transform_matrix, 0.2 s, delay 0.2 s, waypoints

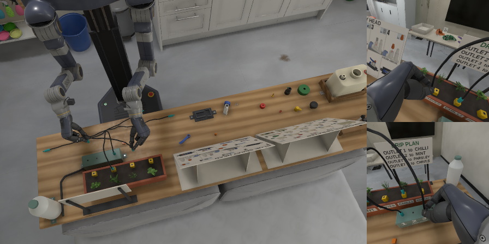R 523 -174 993, 32 54 -78, 87 -50 0, 0, tips 15 39 125, 16 54 126, 6 45 63, -10 43 56, -22 42 51. L 618 37 1006, 45 -55 -71, -77 -64 0, 0, tips 16 -40 125, 17 -56 127, 6 -45 63, -10 -43 56, -22 -42 51. Base. Camera 1087 144 2206, -40 11 -91, 25 97 1
right matrix: 0.387 0.866 0.317 0.523 0.676 -0.500 0.542 -0.174 0.627 0.005 -0.779 0.993; gripper: 0.000; thumb: 0.015 0.039 0.125; index: 0.016 0.054 0.126; middle: 0.006 0.045 0.063; ring: -0.010 0.043 0.056; little: -0.022 0.042 0.051
left matrix: 0.454 -0.769 0.450 0.618 -0.541 -0.640 -0.546 0.037 0.708 0.005 -0.706 1.006; gripper: 0.000; thumb: 0.016 -0.040 0.125; index: 0.017 -0.056 0.127; middle: 0.006 -0.045 0.063; ring: -0.010 -0.043 0.056; little: -0.022 -0.042 0.051
base: 0.000 0.000 0.000

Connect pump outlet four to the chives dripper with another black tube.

right matrix: 0.391 0.864 0.317 0.523 0.672 -0.503 0.543 -0.175 0.629 0.000 -0.778 0.992; thumb: 0.016 0.052 0.121; index: 0.018 0.042 0.122; ring: -0.011 0.043 0.056
left matrix: 0.452 -0.768 0.453 0.662 -0.540 -0.640 -0.546 0.013 0.710 0.002 -0.705 0.979; thumb: 0.017 -0.062 0.116; index: 0.020 -0.031 0.117; middle: 0.006 -0.045 0.064; ring: -0.010 -0.041 0.057; little: -0.021 -0.042 0.051
